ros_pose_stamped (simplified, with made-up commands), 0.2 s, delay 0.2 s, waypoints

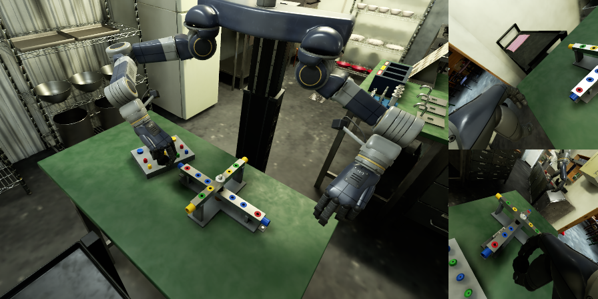R 443 -124 984, 0 0 -100, 1 100 0, 32, tips 15 22 124, 24 68 125, 7 69 125, -10 42 56, -22 41 51. L 442 377 1059, 0 -1 -100, -94 35 -1, 37, tips 15 -21 125, 23 -72 125, 6 -73 125, -10 -40 66, -21 -39 59. Base. Camera 881 301 1527, -69 -33 -64, -48 88 6
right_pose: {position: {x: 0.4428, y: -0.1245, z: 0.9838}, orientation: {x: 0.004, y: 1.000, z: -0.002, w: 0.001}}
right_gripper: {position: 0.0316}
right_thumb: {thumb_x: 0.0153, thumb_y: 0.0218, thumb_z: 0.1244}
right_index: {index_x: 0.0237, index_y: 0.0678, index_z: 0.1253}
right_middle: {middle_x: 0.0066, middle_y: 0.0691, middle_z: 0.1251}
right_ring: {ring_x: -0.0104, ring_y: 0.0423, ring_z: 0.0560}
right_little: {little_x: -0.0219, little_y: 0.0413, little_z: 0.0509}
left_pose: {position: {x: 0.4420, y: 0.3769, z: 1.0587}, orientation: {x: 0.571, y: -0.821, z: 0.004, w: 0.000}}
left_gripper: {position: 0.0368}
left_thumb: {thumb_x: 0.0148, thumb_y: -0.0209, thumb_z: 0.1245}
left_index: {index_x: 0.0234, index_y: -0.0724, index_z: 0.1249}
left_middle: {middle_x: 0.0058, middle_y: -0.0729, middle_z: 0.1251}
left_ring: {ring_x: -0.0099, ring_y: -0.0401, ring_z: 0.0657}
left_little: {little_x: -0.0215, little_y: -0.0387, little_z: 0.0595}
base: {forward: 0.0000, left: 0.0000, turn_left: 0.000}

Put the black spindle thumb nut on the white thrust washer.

right_pose: {position: {x: 0.4193, y: -0.0262, z: 1.0020}, orientation: {x: -0.092, y: 0.996, z: -0.003, w: -0.002}}
right_gripper: {position: 0.0172}
right_thumb: {thumb_x: 0.0160, thumb_y: 0.0360, thumb_z: 0.1218}
right_index: {index_x: 0.0227, index_y: 0.0600, index_z: 0.1234}
right_middle: {middle_x: 0.0060, middle_y: 0.0627, middle_z: 0.1233}
right_ring: {ring_x: -0.0097, ring_y: 0.0418, ring_z: 0.0562}
right_little: {little_x: -0.0214, little_y: 0.0413, little_z: 0.0509}
left_pose: {position: {x: 0.4421, y: 0.3770, z: 1.0586}, orientation: {x: 0.569, y: -0.823, z: 0.002, w: -0.003}}
left_gripper: {position: 0.0375}
left_thumb: {thumb_x: 0.0148, thumb_y: -0.0203, thumb_z: 0.1245}
left_middle: {middle_x: 0.0057, middle_y: -0.0734, middle_z: 0.1260}
left_ring: {ring_x: -0.0099, ring_y: -0.0400, ring_z: 0.0654}
left_little: {little_x: -0.0212, little_y: -0.0387, little_z: 0.0595}
base: {forward: 0.0004, left: 0.0001, turn_left: 0.000}
